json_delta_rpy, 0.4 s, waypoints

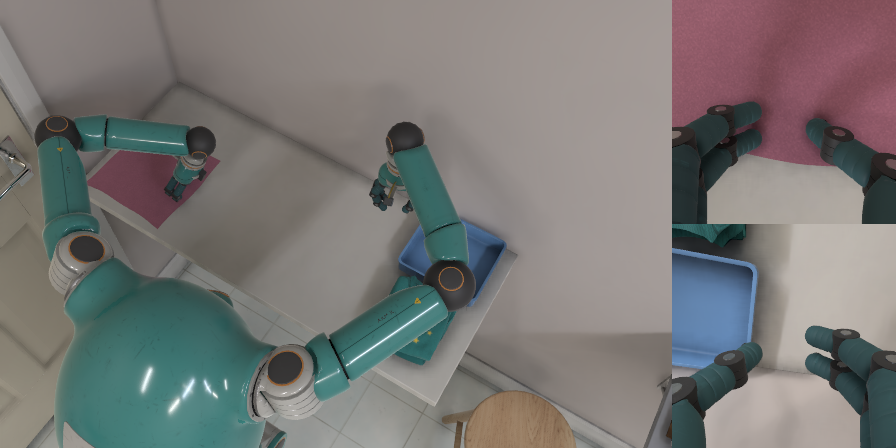R 569 -196 988, 0 0 -100, -18 98 0, 32, tips 0 -25 145, 12 24 147, -12 24 147. L 450 341 820, -8 37 -93, 99 -3 -10, 32, tips 0 25 145, 12 -24 147, -12 -24 147. Base. Camera -215 -478 2280, 45 25 -86, 49 -87 1

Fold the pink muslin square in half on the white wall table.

{"right": {"position": {"x": 0.8, "y": -3.7, "z": 0.2}, "rotation": {"roll": 0.2, "pitch": 0.1, "yaw": -2.4}, "thumb": {"thumb_x": 0.0, "thumb_y": -0.3, "thumb_z": 0.1}, "index": {"index_x": 0.0, "index_y": 0.1, "index_z": 0.5}, "middle": {"middle_x": 0.0, "middle_y": 0.0, "middle_z": 0.1}}, "left": {"position": {"x": 0.9, "y": -52.8, "z": -3.5}, "grip": 0.27, "thumb": {"thumb_x": 0.0, "thumb_y": 1.3, "thumb_z": 0.7}, "index": {"index_x": 0.0, "index_y": -0.1, "index_z": 0.1}, "middle": {"middle_x": 0.0, "middle_y": -0.3, "middle_z": 0.1}}, "base": {"forward": 0.0, "left": -0.2, "turn_left": 0.0}}
